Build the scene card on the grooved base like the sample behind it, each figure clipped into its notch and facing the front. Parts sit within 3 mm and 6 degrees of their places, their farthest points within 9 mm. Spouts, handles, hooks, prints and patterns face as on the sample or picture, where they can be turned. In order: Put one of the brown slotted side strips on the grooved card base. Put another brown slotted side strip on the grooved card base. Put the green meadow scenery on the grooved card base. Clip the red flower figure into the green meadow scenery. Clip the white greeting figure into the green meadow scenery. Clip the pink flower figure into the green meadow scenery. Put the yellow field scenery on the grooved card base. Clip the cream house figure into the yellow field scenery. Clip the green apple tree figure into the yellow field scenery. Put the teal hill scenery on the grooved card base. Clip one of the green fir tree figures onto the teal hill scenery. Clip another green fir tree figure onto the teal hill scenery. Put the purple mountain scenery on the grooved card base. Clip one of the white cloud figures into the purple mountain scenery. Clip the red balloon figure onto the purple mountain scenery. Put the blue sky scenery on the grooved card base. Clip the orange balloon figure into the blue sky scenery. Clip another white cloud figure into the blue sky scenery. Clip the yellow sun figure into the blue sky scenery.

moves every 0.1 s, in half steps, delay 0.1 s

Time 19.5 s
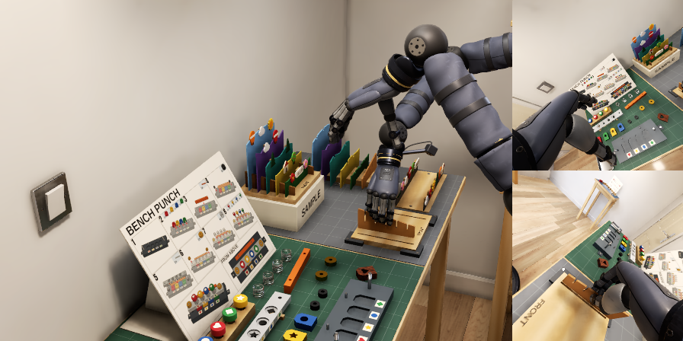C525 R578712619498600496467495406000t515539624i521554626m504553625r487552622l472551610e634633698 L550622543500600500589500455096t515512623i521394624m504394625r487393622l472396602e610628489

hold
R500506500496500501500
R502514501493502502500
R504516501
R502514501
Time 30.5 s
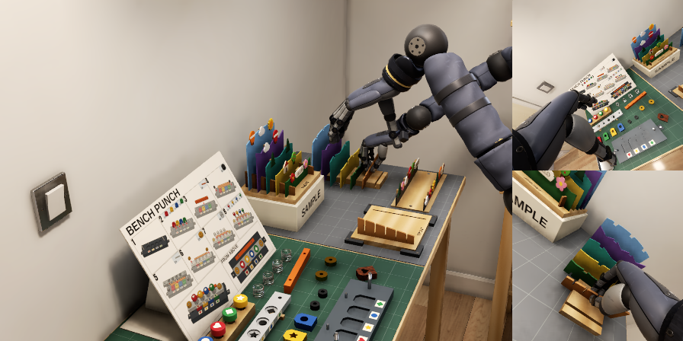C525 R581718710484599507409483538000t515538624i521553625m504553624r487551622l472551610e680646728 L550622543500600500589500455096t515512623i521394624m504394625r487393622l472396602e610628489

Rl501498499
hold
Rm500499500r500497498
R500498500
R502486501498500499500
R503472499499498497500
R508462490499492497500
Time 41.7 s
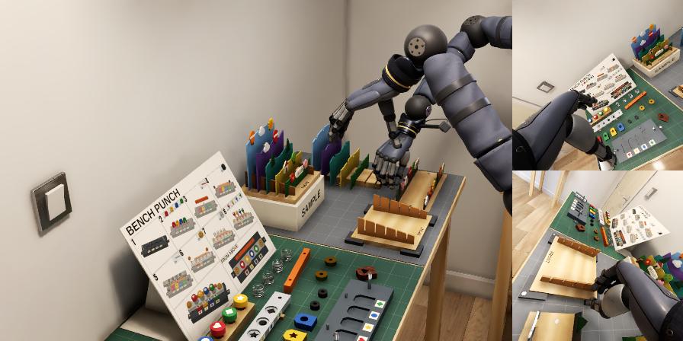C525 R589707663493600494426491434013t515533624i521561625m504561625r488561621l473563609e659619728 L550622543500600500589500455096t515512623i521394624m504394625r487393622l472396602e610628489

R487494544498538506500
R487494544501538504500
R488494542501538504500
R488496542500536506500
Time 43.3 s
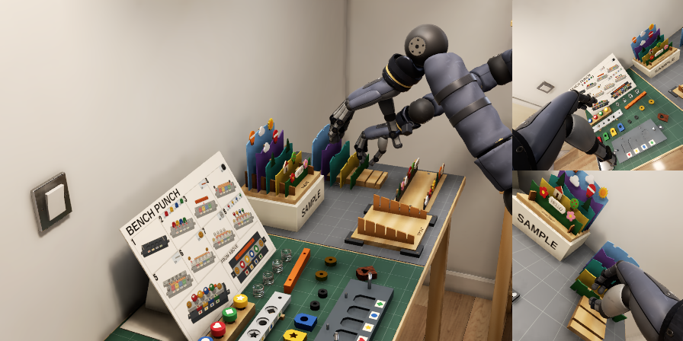C525 R576708702478597509409476535013t515533624i521561625m504561625r488561621l473563609e680648727 L550622543500600500589500455096t515512623i521394624m504394625r487393622l472396602e610628489

R484518535
R491512520500500500500
R497506509
hold
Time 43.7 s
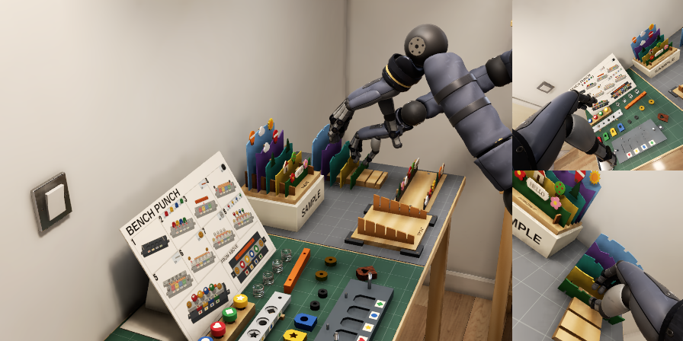C525 R573711710478597509411476538013t515533624i521561625m504561625r488561621l473563609e679649726 L550622543500600500589500455096t515512623i521394624m504394625r487393622l472396602e610628489

hold
hold
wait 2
R496510501
R491522501e489504494
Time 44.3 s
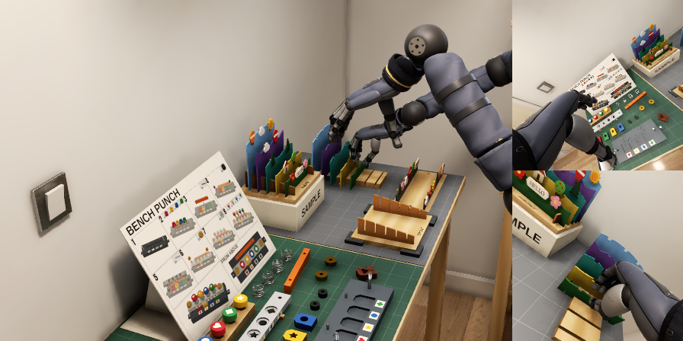C525 R573711710478597510411476538013t515533624i521561625m504561625r488561621l473563609e679649726 L550622543500600500589500455096t515512623i521394624m504394625r487393622l472396602e610628489

R493530502
R493530502
R496526501
R500518500
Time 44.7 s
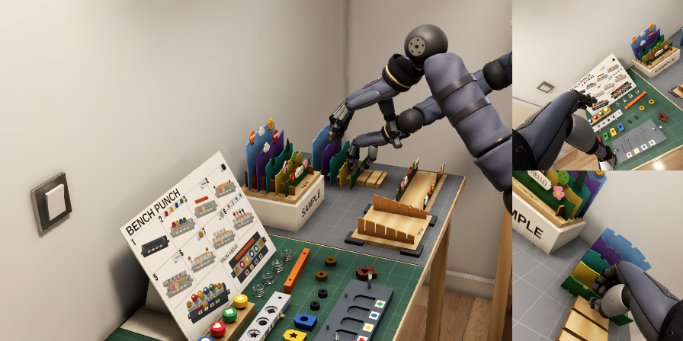C525 R572717710478597509411476538013t515533624i521561625m504561625r488561621l473563609e677651724 L550622543500600500589500455096t515512623i521394624m504394625r487393622l472396602e610628489

R499512502m500502501
hold
Rm500503501
Rt500503500i500496500m500498501r500497500l500495500
Rt500504501i500495500m500496501r500496500
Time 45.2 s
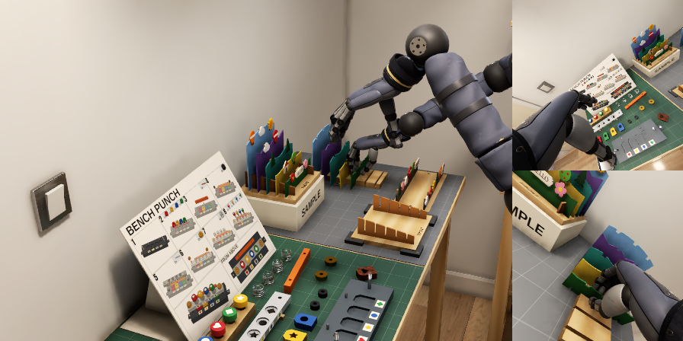C525 R572719710477597510411475538012t515533624i521561625m504559625r488561621l473563609e677653723 L550622543500600500589500455096t515512623i521394624m504394625r487393622l472396602e610628489

Rt500504500i500495500m500496500r500496500l500494500
Rt500505500i500494500m500494500r500496500l500494500
Rt500505500i500494500m500495500r500496500l500495500
Rt500503500r500496500
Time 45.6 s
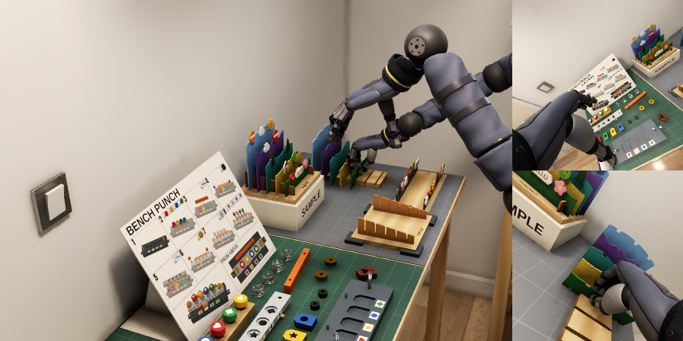C525 R571720710478597510411476538002t515538624i521555626m504554625r488556621l472556610e676653723 L550622543500600500589500455096t515512623i521394624m504394625r487393622l472396602e610628489

Rt501504498i500498499m500500499r500493500l500496500
Rt501509496i499497498m500499498
Rt501513495i499495497m500498498r500499500
Rt501512496r500498499
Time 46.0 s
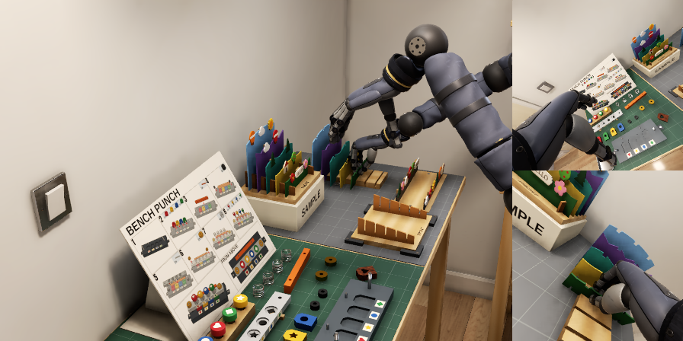C525 R572719710478597510411476538000t515538624i521553626m504553625r487551622l472551610e676653723 L550622543500600500589500455096t515512623i521394624m504394625r487393622l472396602e610628489

Rt501512496r501497499l500499499
hold
hold
R500486500496500492500r500497498
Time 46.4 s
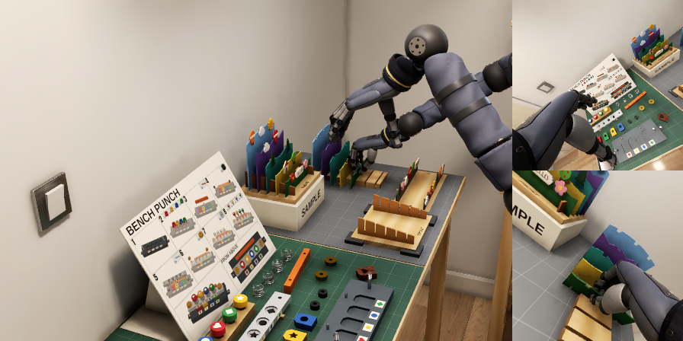C525 R572719710478597510411476538000t515539624i521553625m504552625r487551622l472551609e676653723 L550622543500600500589500455096t515512623i521394624m504394625r487393622l472396602e610628489

R501470496494500487500
R511462474495500490500
R523462451497498495500
R529460427499498497500e503494505
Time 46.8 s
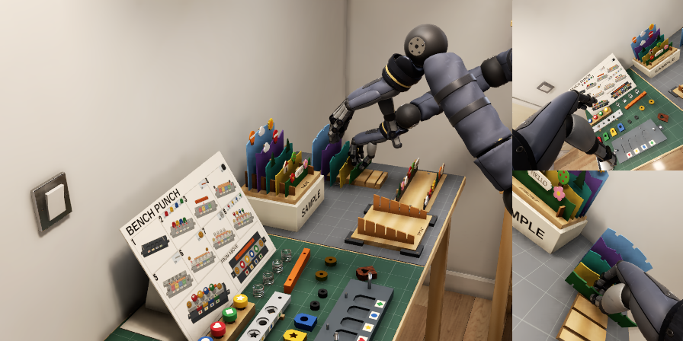C525 R572715709483598507409482538000t515539624i521554625m504552625r487550621l472550609e675649725 L550622543500600500589500455096t515512623i521394624m504394625r487393622l472396602e610628489

R529464413499498497500e492500497
R527470401499496497500e485508489
R526474399499496496500e477514482
R524478398499496496500e470518475
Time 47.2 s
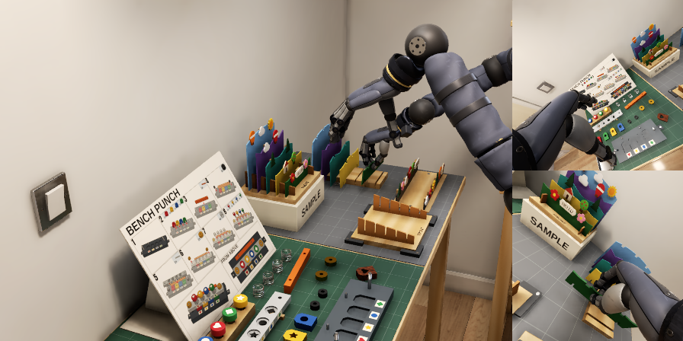C525 R579706689485599505408484536000t515539624i521554625m504552625r487550621l472550609e674649724 L550622543500600500589500455096t515512623i521394624m504394625r487393622l472396602e610628489

R524480398499496496500e466520470
R524484398497496495500e463522464
R524488396e460526457
R524490396499498497500e458528450
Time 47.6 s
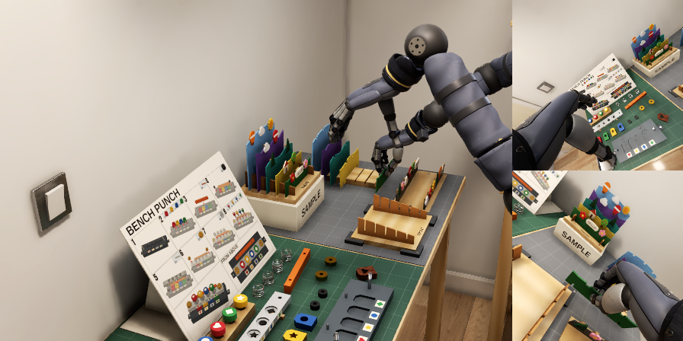C525 R585702667488599504407488534000t515539624i521554625m504552625r487550621l472550609e667654718 L550622543500600500589500455096t515512623i521394624m504394625r487393622l472396602e610628489

R524492396499496496500e458528444
R523498396499496496500e458528437
R523506396499496497500e462528432
R522516404499498497500e469530430
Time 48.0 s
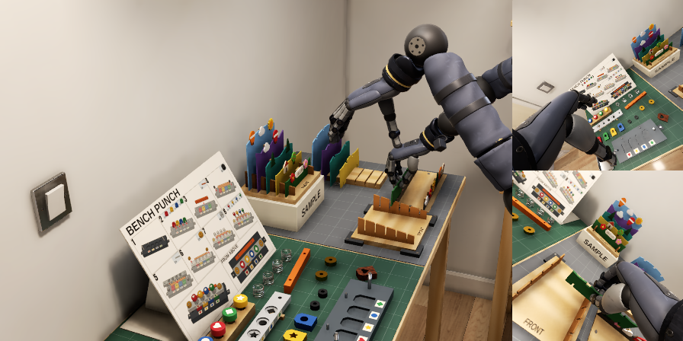C525 R590700643491600503406490532000t515539624i521554625m504552625r487550621l472550609e658660705 L550622543500600500589500455096t515512623i521394624m504394625r487393622l472396602e610628489

R518524415e478528434
R513530443t500511496e491522453
R507528473
R503520491
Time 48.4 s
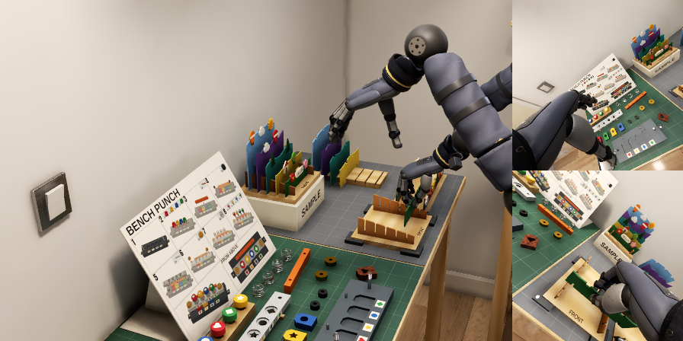C525 R594705625492600503405491531000t515539624i521554625m504552625r487550621l472550609e653666691 L550622543500600500589500455096t515512623i521394624m504394625r487393622l472396602e610628489

R501510498
hold
hold
hold
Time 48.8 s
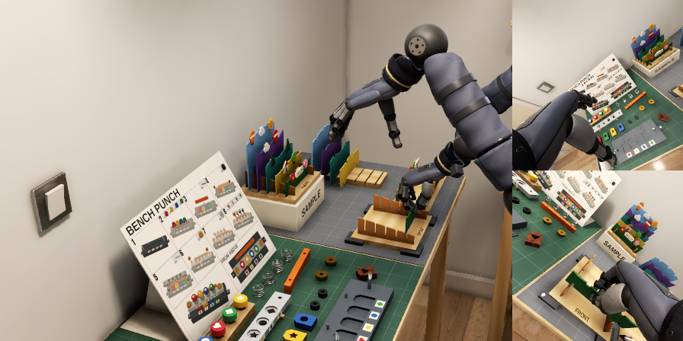C525 R595708624492600503405491531000t515539624i521554625m504552625r487550621l472550609e654667690 L550622543500600500589500455096t515512623i521394624m504394625r487393622l472396602e610628489

hold
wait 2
R500504500t499510497
R498510499499498502500
R498514499
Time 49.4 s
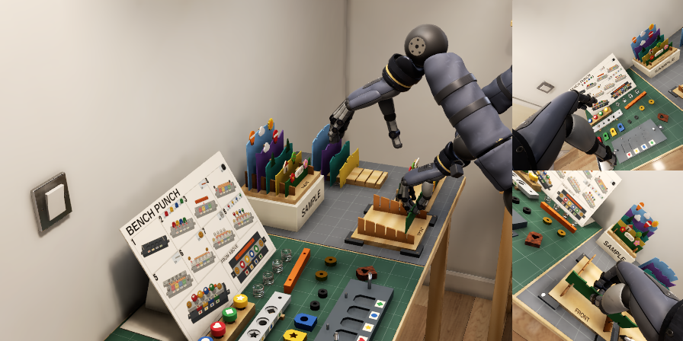C525 R595708624492600503405491531000t515539624i521554625m504552625r487550621l472550609e654667690 L550622543500600500589500455096t515512623i521394624m504394625r487393622l472396602e610628489

R500516500
R500516500
R500516500
R500514500
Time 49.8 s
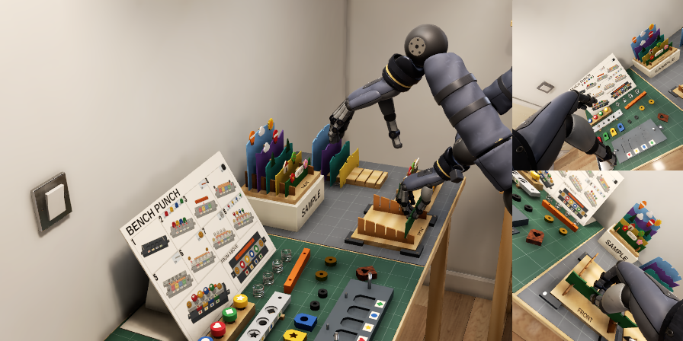C525 R594712624491600502405491530000t515539624i521554625m504552625r487550621l472550609e655668690 L550622543500600500589500455096t515512623i521394624m504394625r487393622l472396602e610628489

R502514501
hold
hold
R500500500
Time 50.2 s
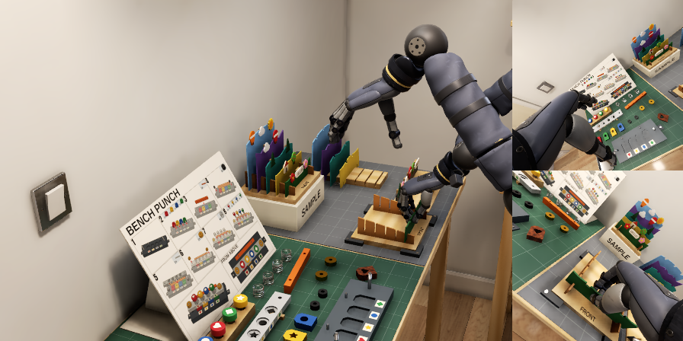C525 R594715624491600502405491530000t515539624i521554625m504552625r487550621l472550609e656669690 L550622543500600500589500455096t515512623i521394624m504394625r487393622l472396602e610628489

hold
hold
R500508500t499513495i500493498r501498499
R500516500t500520492i500489496m501496499r501497498
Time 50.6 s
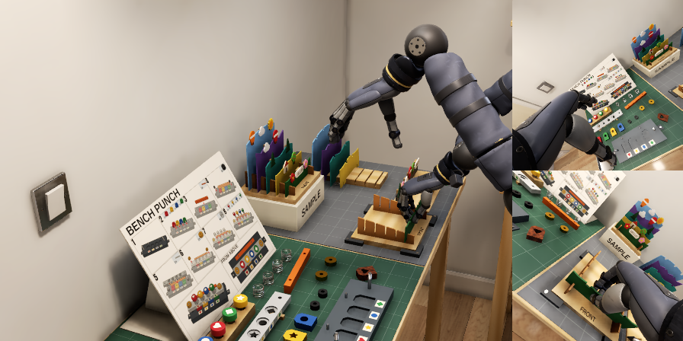C525 R594715624491600502405491530000t515539624i521554625m504552625r487550621l472550609e656669690 L550622543500600500589500455096t515512623i521394624m504394625r487393622l472396602e610628489

R500518500t501521490i499488495
R500518500t501522491i499487495m501495498e500500500
R500512500m500495498
Rr500498499
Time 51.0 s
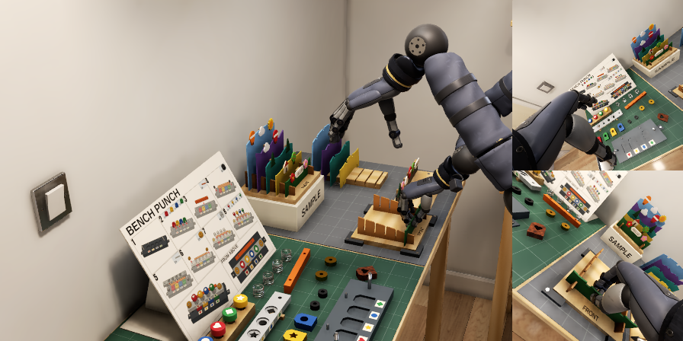C525 R594718624491600502405491530000t515540624i521554625m504552625r488550621l472550609e656669689 L550622543500600500589500455096t515512623i521394624m504394625r487393622l472396602e610628489

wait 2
R500504500t500511496i499494498m500498499r500499499
R500500500t500501500i500501500m501500500r501500500
Rt500499500i500501500m500502500r500501500l500502500
R500498500t500498500i500502500m500503500r500503500l500503500
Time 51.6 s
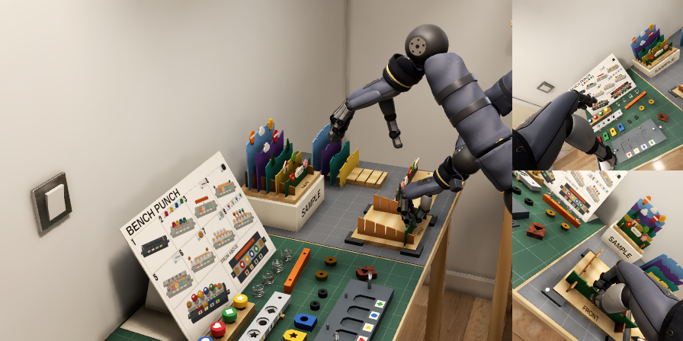C525 R594718624491600502405491530000t515539624i522554626m504552625r487550621l472550609e656669690 L550622543500600500589500455096t515512623i521394624m504394625r487393622l472396602e610628489

R500490500t500497500i500503500m500504500r500504500l500505500
R500480500t500494500i500506500m500507500r500509500l499508500
R500468500t500495500r500508501
R500460500t500497500l500507501
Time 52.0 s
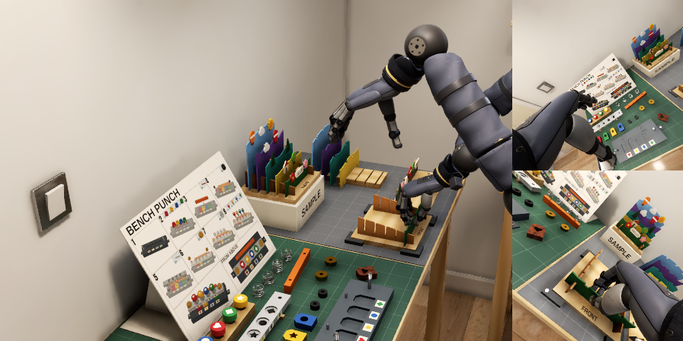C525 R594716624491600502405491530007t515535624i522558626m504557625r488556621l472556609e656669690 L550622543500600500589500455096t515512623i521394624m504394625r487393622l472396602e610628489

R500464500i499500499
R500474500
Rl500501500
hold
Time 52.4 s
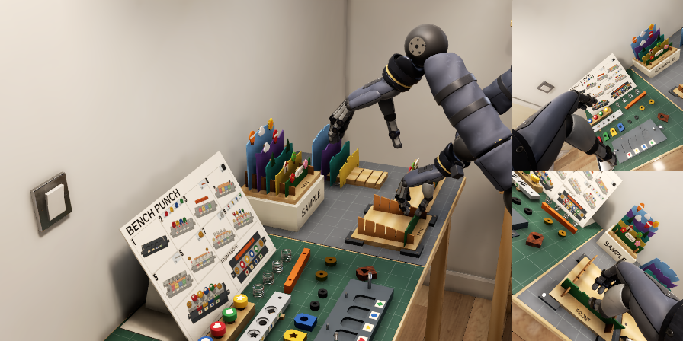C525 R594708624491600502405491530013t515533624i521561625m504561625r488561622l472563610e654667690 L550622543500600500589500455096t515512623i521394624m504394625r487393622l472396602e610628489

R502500501
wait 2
R499500502t500496501i500507502m500497497
Rt500482502i499522503m501486485r501490492l502495498e495494503
Rt500467501i496535501m502481467r502480474l506481486
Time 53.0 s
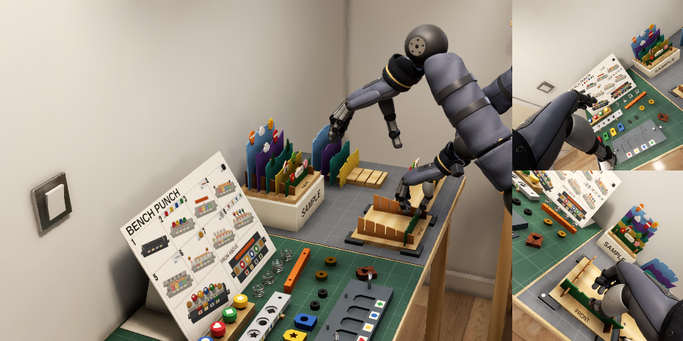C525 R594708624491600502405491530015t515532625i521562626m504560624r488561622l472563609e654667690 L550622543500600500589500455096t515512623i521394624m504394625r487393622l472396602e610628489

Rt500463498i495535497m502488458r502481459l507475468
Rt501473496i496522495m501498468r501493459l505483460
Rt500487497r500500474l501495470
Rm500501495r500500491
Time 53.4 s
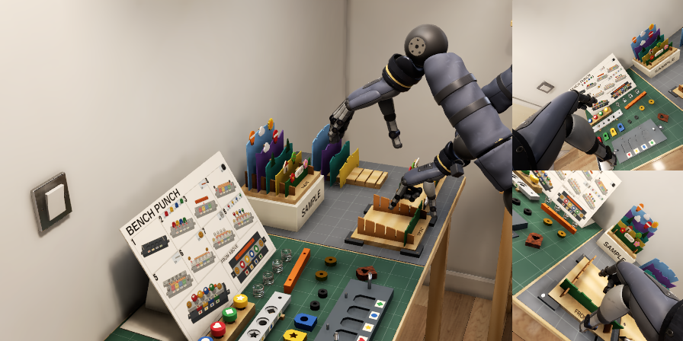C525 R594708624491600502405491530067t515490624i516602625m506543577r490540573l480537571e654667691 L550622543500600500589500455096t515512623i521394624m504394625r487393622l472396602e610628489

Rr500500498l500501496
Rt500507501i499497500r500500498l500502496
R501492503t500511501i499489500
R504486508t500514501r500500498
